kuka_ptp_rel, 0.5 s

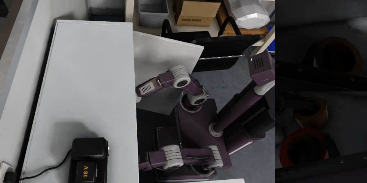R joints -12 30 96 74 20 91, 608 17 39, 61 47 -64, 60 -80 0, 25. L joints 7 50 61 58 36 103, 726 140 39, 69 -42 -59, -52 -86 0, 27. Torso joints 322. Camera 529 431 1147, -9 -51 -85, -100 4 8

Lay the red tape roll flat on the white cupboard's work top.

R: PTP_REL {A1 4.18, A2 -11.84, A3 12.91, A4 0.90, A5 4.32, A6 -4.83}
R: GRIP(1.4)
L: PTP_REL {A1 0.30, A2 -12.50, A3 23.50, A4 25.23, A5 -1.44, A6 -26.16}
L: GRIP(0.0)
